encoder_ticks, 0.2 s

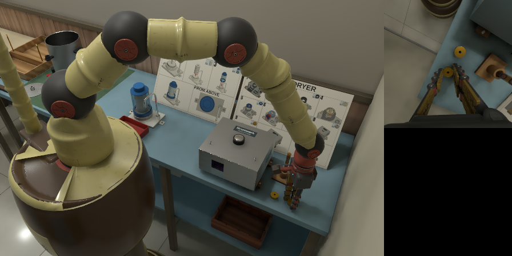R joints 46 49 35 65 0 31 2, 481 -474 24, 0 -1 -100, 74 67 0, 26. Torso joints 426. Base. Camera -236 -666 969, 55 50 -67, 66 -75 -2
2576,2605,2446,2784,2045,2398,2068,26,426,0,0,2048

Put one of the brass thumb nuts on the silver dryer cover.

2576,2596,2446,2790,2045,2401,2068,16,426,0,0,2048
